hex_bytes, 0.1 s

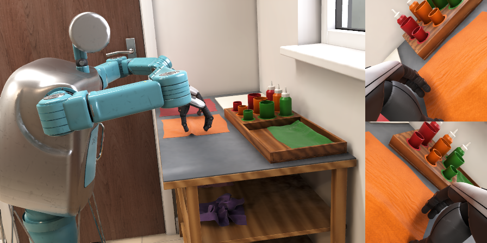R 11 417 1355, -1 100 0, 100 1 7, 53, tips 15 13 124, 21 80 125, 4 81 125. L -4 416 1564, -2 100 0, -100 -2 -7, 52, tips 15 -13 124, 21 -80 125, 4 -80 125. Base. Camera 442, -2 28 96, 100 9 0

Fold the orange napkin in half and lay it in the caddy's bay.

7FF8038118008008007258008008008008008008008008008017F7810800800800732800800800800800800800800800800800800
